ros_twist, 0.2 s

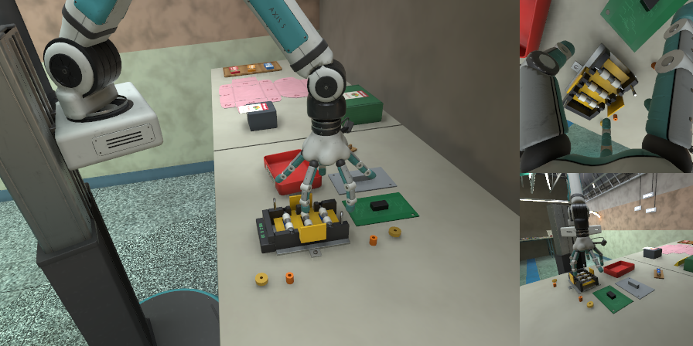R 457 -319 109, 0 0 -100, -54 -84 0, 142, tips 0 -79 147, 110 -36 132, 46 64 147, -46 64 147, -107 -35 135. Base. Camera 63 -825 555, 36 77 -52, 88 -47 -9

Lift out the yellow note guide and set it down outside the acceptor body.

twist: {linear: {x: -0.142, y: 0.027, z: 0.031}, angular: {x: 0.00, y: -0.01, z: -0.20}}
gripper: {position: 0.142}
thumb: {thumb_x: 0.000, thumb_y: 0.000, thumb_z: 0.000}
index: {index_x: 0.000, index_y: 0.000, index_z: 0.000}
middle: {middle_x: 0.000, middle_y: 0.000, middle_z: 0.000}
ring: {ring_x: 0.000, ring_y: 0.000, ring_z: 0.000}
little: {little_x: 0.000, little_y: 0.000, little_z: 0.000}
cmd_vel: {linear: {x: 0.000, y: 0.000}, angular: {z: 0.00}}
